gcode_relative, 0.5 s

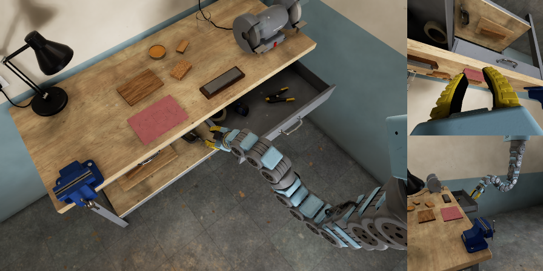R 368 -502 231, 34 -63 -70, 62 71 -34, 35. Base. Camera 534 -11 1222, -12 -45 -88, -95 31 -2

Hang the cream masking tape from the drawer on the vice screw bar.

G91 G1 X-116.5 Y7.5 Z-18.8 A-1.8 B6.6 C10.3 S34.3
